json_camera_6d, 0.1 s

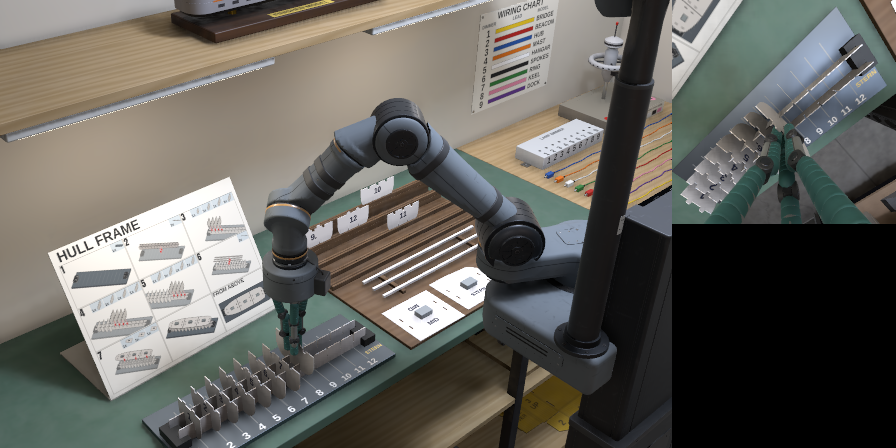R -81 230 1604, 0 84 54, 75 -35 55, 5. Base. Camera 1125, 1 -85 -53
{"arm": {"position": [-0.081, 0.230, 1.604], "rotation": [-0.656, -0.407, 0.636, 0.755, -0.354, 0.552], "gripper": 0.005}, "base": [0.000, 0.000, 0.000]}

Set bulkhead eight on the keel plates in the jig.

{"arm": {"position": [-0.081, 0.239, 1.609], "rotation": [-0.656, -0.407, 0.636, 0.755, -0.353, 0.553], "gripper": 0.000}, "base": [0.000, 0.000, 0.000]}
